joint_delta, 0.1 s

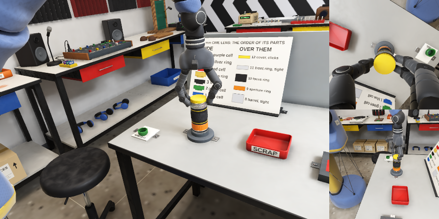R joints -28 131 12 117 -54 22 43, 630 -503 149, 0 0 -100, -11 99 0, 49, tips 0 -37 176, 15 36 178, -15 35 178. Torso joints 563. Camera -87 -674 468, 83 35 -43, 33 -93 -12

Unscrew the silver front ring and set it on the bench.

R508516477501527511255485t500521494i500484496m500485496
